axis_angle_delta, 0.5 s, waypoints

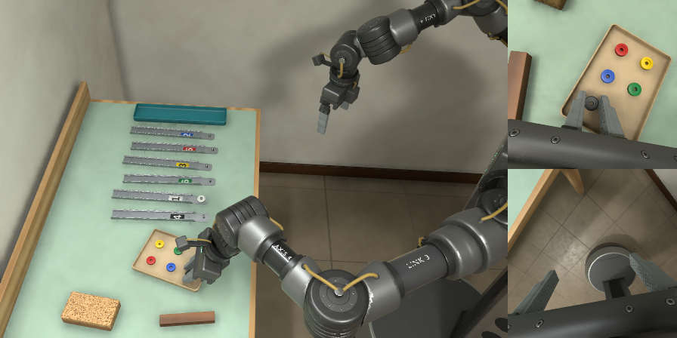R 521 82 173, 0 0 -100, 0 -100 0, 110. L 575 603 19, 41 28 -87, 56 -83 0, 21. Camera 159 1002 1050, 36 -55 -75, -80 -59 5

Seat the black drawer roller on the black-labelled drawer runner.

right position: 0.0 0.0 0.0
left position: 1.4 -3.2 3.0; rotation: -0.01 -0.02 -1.00 4.2; gripper: 1.1
